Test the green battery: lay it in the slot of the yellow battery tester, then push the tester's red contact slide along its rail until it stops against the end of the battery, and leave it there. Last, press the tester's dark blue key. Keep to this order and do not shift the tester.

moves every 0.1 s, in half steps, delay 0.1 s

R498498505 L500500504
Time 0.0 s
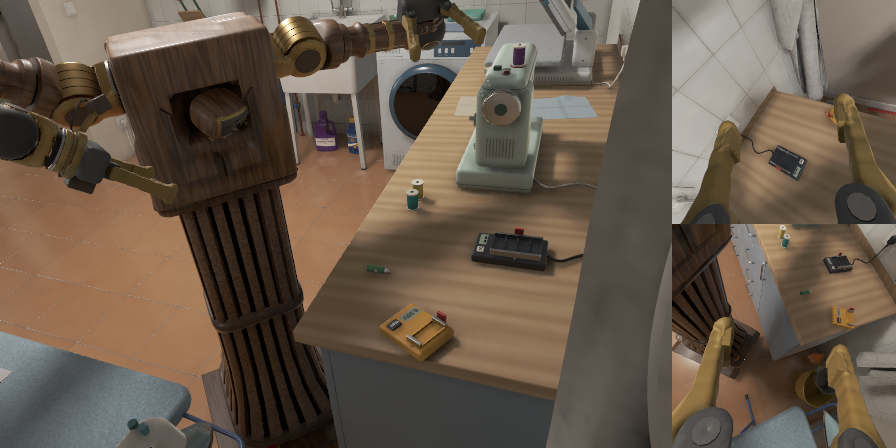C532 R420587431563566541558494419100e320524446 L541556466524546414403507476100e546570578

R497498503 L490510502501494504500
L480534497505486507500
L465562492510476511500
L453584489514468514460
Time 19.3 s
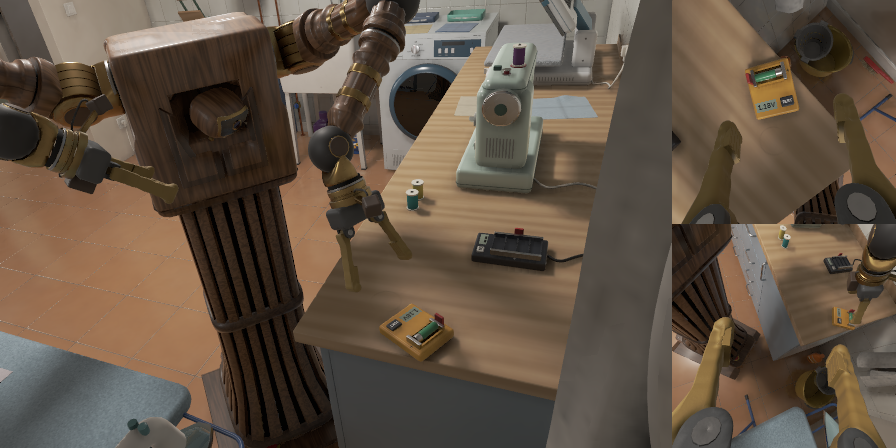C532 R420587431563566541558494419100e320524446 L504631415527590466422500437099e519535490

hold
hold
hold
hold
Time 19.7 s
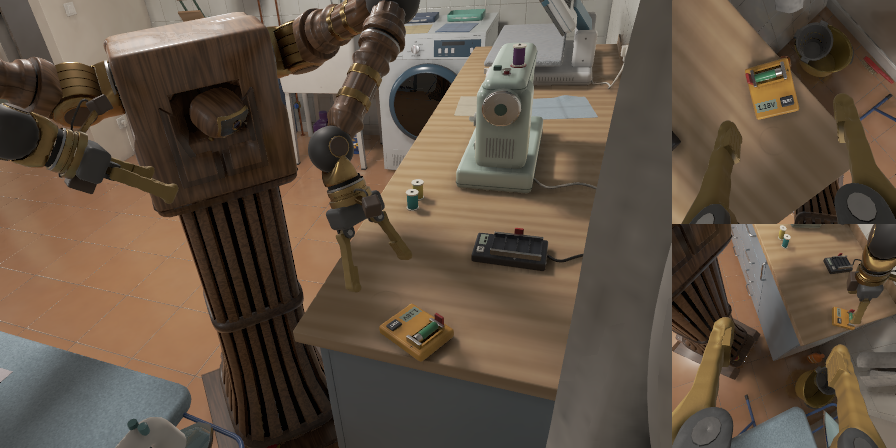C532 R420587431563566541558494419100e320524446 L503631415527590466422500437099e519535490

hold
hold
hold
hold
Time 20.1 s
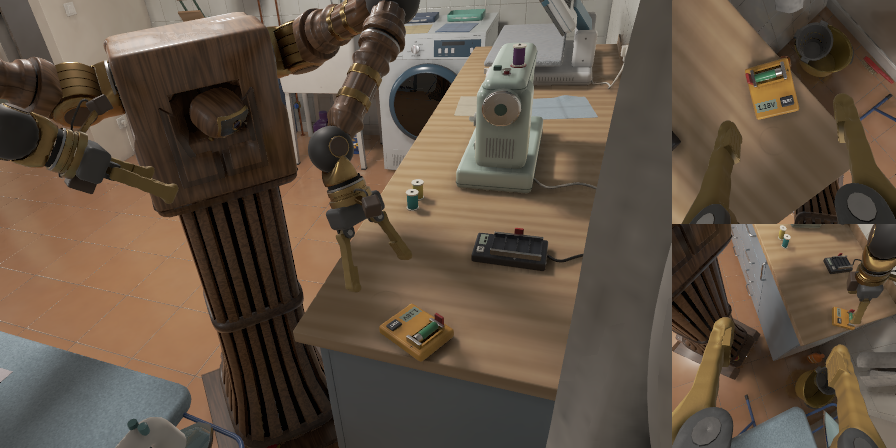C532 R420587431563566541558494419100e320524446 L503631415527590466422500438099e519535490

hold
hold
hold
hold
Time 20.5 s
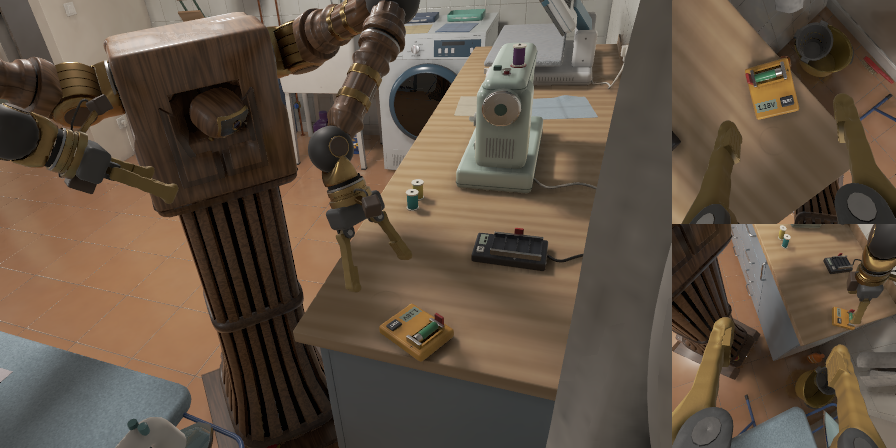C532 R420587431563566541558494419100e320524446 L503631415527590466422500438099e519535490

done
